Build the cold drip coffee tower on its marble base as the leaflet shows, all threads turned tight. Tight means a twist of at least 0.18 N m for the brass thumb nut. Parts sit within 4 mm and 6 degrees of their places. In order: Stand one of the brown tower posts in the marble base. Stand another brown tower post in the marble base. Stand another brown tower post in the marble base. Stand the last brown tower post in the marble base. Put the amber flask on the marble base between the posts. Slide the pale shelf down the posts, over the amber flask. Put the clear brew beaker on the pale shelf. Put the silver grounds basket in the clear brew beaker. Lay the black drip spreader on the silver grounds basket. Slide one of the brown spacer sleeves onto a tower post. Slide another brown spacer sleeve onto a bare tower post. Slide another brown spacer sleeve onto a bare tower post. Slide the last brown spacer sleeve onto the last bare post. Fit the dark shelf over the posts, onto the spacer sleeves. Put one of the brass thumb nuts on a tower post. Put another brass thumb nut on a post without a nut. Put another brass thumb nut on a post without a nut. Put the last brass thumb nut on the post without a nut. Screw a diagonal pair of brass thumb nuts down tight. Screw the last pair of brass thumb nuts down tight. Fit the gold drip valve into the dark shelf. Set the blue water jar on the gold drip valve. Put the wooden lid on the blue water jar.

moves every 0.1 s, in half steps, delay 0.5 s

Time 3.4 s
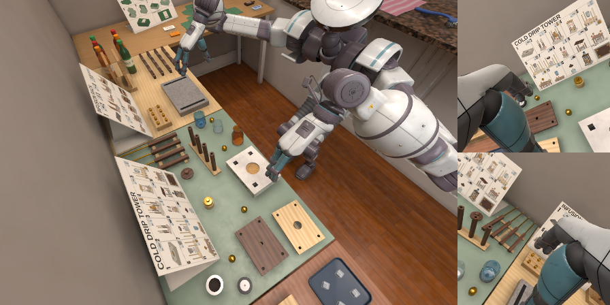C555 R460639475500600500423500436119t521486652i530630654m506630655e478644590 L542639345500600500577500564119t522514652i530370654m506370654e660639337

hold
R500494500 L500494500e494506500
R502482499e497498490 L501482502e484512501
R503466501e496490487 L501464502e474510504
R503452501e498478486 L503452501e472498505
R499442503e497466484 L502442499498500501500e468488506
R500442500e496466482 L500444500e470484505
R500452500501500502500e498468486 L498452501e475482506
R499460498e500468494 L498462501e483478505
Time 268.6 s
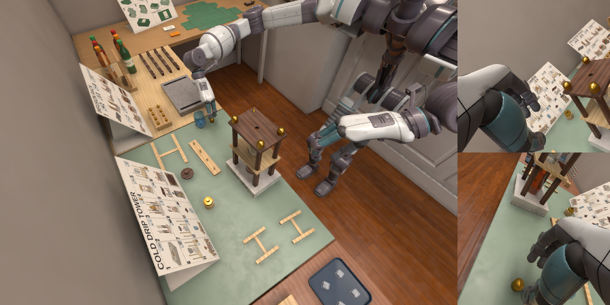C555 R471693459500600499528499404044t522526653i534590655m509591655e533636568 L562616335466594499594534502036t521470653i533413655m509414655e716580306

hold
hold
R500500500
hold
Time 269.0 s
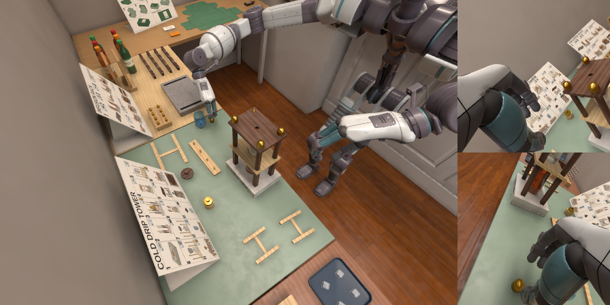C555 R471693459500600499528499404044t522526653i534590655m509591655e533636568 L562616335466594499594534502036t521470653i533413655m509414655e716580306

R500506500
R500534500
R500566500
R500580500
R498568501
R500540500
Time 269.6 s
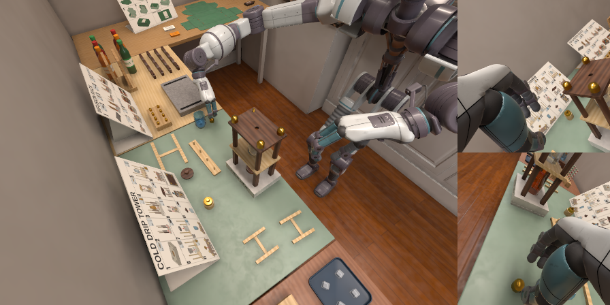C555 R472693459500600499527499404044t522526653i534590655m509591655e533636568 L561616335466594499594534502036t521470653i533413655m509414655e715580306

hold
R502500499
Rt500503500i500498500m500498500
Rt500506500i500495500m500494500
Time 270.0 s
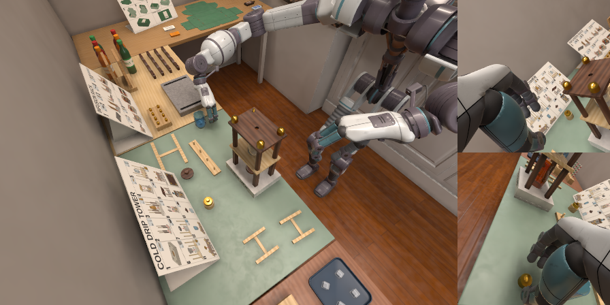C555 R472703459500600499527499404044t522526653i534590655m509591655e534640567 L562616335466594499594534502036t521470653i533413655m509414655e715580306

Rt500506500
Rt500505500i500495500m500494500
Rt500504500i500495500m500494500
Rt500504500i500495500m500494500
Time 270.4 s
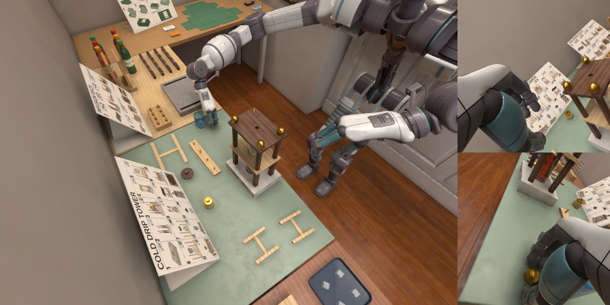C555 R471708459500600499527499404044t522526653i534590655m509591655e534642566 L562616335466594499594534502036t521470653i533413655m509414655e715580306

Rt500504500i499495500m500494500
Rt500504500i499495500m500494500
Rt499504500i500495500m500494500
Rt499500500i500495500m500494500
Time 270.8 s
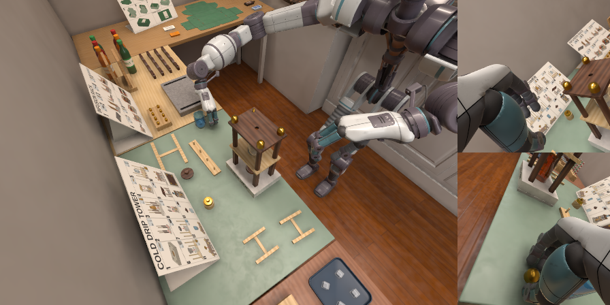C555 R472709459500600499527499404033t522532653i534585655m509585655e534642566 L561616335466594499594534502036t521470653i533413655m509414655e715580306

Ri500495500m500499499
Ri500497500
Rt501510498i500499499m499496498
Rt501516496i499497498m499492497
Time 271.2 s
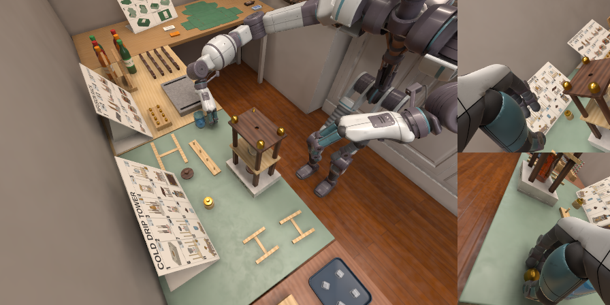C555 R472709459500600499527499404022t522536653i533578655m509577655e534642566 L561616335466594499594534502036t521470653i533413655m509414655e715580306

Ri499496498
Rt501513497
Ri499495499
Rt500512497
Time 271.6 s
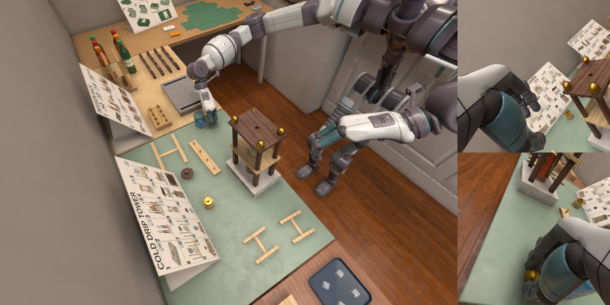C555 R472708459500600499527499404020t521534654i534574655m509575655e534642566 L562616335466594499594534502036t521470653i533413655m509414655e715580306

hold
hold
hold
hold
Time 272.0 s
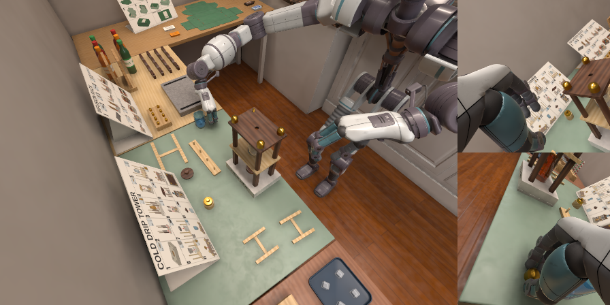C555 R472709459500600499527499404016t522538653i534575654m509574655e534642566 L561616335466594499594534502036t521470653i533413655m509414655e715580306

R502498499
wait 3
R503462495
R508426487
R522402470500502500500i499494498e490464507
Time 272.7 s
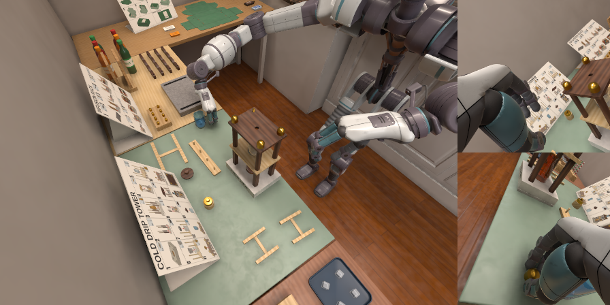C555 R472709459500600499527499404016t522538653i534575655m509574655e534642566 L561616335466594499594534502036t521470653i533413655m509414655e715580306

R536408455500506500500t500514496i499493497m500492497
R543408442500506500500t500516495m500491497
R544410440500506500500t500517495i499493498
R542408441499506498500
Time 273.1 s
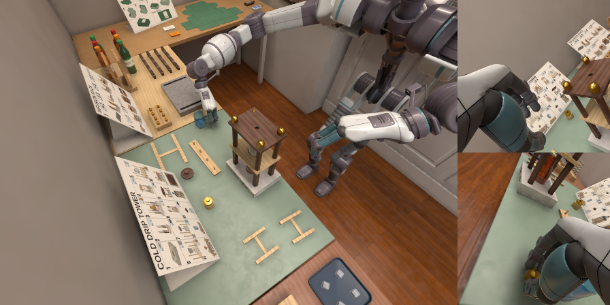C555 R472704458500600499527499404016t522538653i534575655m509574655e534642567 L561616335466594499594534502036t521470653i533413655m509414655e715580306

R543410442497506499500
R543408442497506499500
R545408442498506501500e478484471
R545408442500506500500e475480466
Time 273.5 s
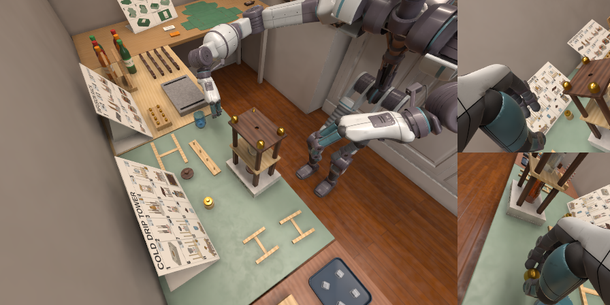C555 R479685450500600500524500403016t522538653i534574654m509574655e532636567 L562616335466594499594534502036t521470653i533413655m509414655e715580306

R545410442499506498500e473480462
R543410442499506498500
R539412446500506500500
R537424451498506501500
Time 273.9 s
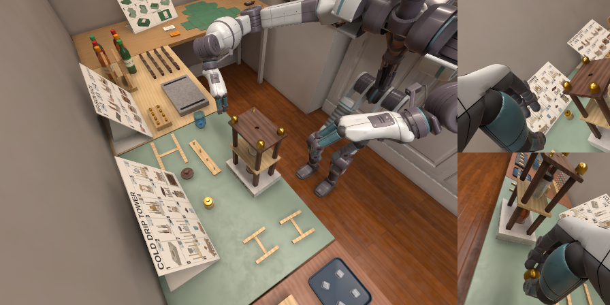C555 R488667438500600499520499402016t522538653i534574654m510575655e529633563 L561616335466594499594534502036t521470653i533413655m509414655e715580306

R531442459497506499500
R527452466
R527452464499506498500
R537446453498510501500
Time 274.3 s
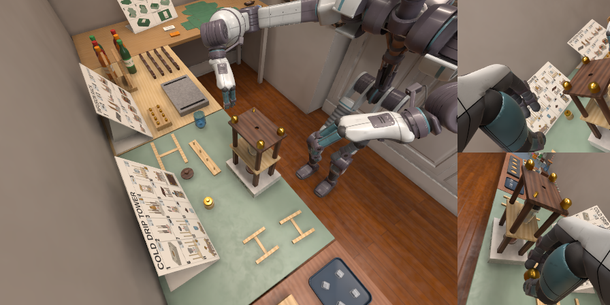C555 R497649427500600499516499401016t522538653i534574654m510575655e523629555 L561616335466594499594534502036t521470653i533413655m509414655e715580306

R548444439498512501500
R557450429498516501500
R559462427498520501500e481486433
R554486437498518501500e487492445
